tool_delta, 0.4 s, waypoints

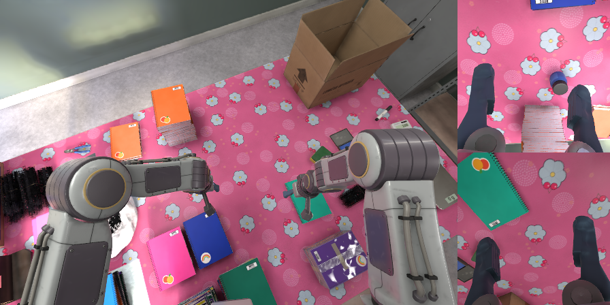R 242 734 131, 0 100 0, -100 0 -9, 72. L -85 703 138, 0 100 0, -100 0 -9, 72. Base. Camera 1426, 0 93 36, 100 0 0

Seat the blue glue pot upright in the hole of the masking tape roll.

R499497499500500500500 L499497500500500500500 B536442413
